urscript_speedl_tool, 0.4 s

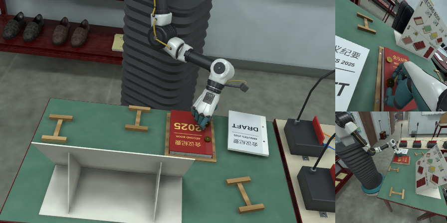R 248 967 1035, 0 100 1, -47 1 -88, 17, tips 17 25 106, 17 69 108, 6 44 73, -10 40 63, -21 39 58. Base. Camera 991, 7 66 75, 99 -11 0

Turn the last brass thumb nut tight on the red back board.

speedl(in_tool([0.005, 0.005, 0.000, 0.01, -0.01, -2.09]), a=5)
rq_move(212)
set_thumb([0.000, 0.000, 0.000])
set_index([0.000, 0.000, 0.000])
set_middle([0.000, 0.000, 0.000])
set_ring([0.000, 0.000, 0.005])
set_little([0.000, 0.000, 0.000])
set_base([0.000, 0.000, 0.000])
